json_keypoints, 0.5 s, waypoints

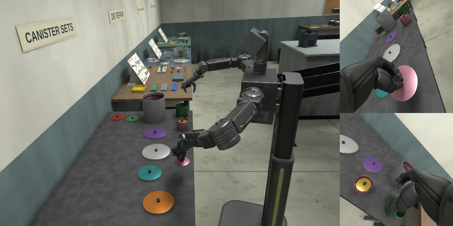R 527 -377 273, 0 0 -100, 97 25 0, 44, tips 13 11 104, 20 67 105, 5 68 105, -9 34 55, -18 32 50. L 405 262 118, 0 0 -100, -71 71 0, 8, tips 13 -29 104, 20 -50 105, 5 -47 105, -8 -34 48, -18 -34 44. Base. Camera 51 1341 908, 32 -85 -41, -94 -33 -5
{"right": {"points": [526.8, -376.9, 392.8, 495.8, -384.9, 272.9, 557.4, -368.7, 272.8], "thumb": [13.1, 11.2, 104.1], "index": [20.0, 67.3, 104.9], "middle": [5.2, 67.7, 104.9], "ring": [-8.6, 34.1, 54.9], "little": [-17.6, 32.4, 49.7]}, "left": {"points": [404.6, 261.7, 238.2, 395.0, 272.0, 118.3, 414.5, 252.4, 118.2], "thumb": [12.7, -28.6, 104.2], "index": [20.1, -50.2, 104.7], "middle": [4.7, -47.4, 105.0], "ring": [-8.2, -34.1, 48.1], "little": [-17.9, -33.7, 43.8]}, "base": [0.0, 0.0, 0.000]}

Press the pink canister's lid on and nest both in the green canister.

{"right": {"points": [527.5, -375.9, 392.7, 496.3, -384.1, 272.8, 558.1, -367.9, 272.6], "thumb": [12.9, 10.7, 104.1], "index": [19.6, 67.8, 105.1], "middle": [5.2, 68.3, 104.9], "ring": [-8.6, 34.3, 55.0], "little": [-17.3, 32.4, 49.6]}, "left": {"points": [405.4, 262.8, 237.9, 398.4, 270.2, 118.0, 412.5, 256.1, 117.9], "thumb": [13.1, -40.0, 100.6], "index": [19.4, -45.8, 103.8], "middle": [5.2, -42.0, 102.8], "ring": [-8.2, -34.2, 47.9], "little": [-17.6, -33.7, 43.7]}, "base": [28.2, -54.9, -0.107]}
